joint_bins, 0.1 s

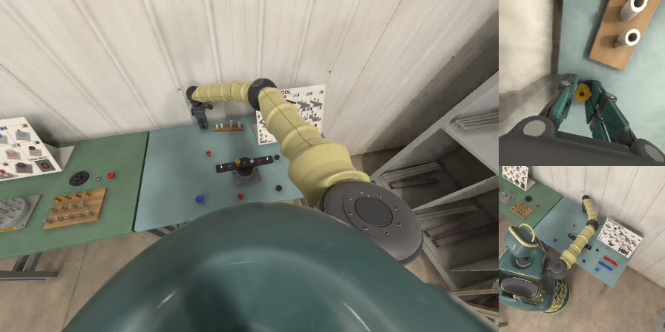R joints 81 22 71 47 98 67 -38, 987 -242 23, 3 -2 -100, -89 46 -4, 24. Torso joints 829. Base. Head -33 57. Camera 110 -39 805, 46 -30 -84, -54 -84 0

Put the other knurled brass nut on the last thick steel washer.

129 129 128 130 128 128 128 0 128 128 128 128 128 128
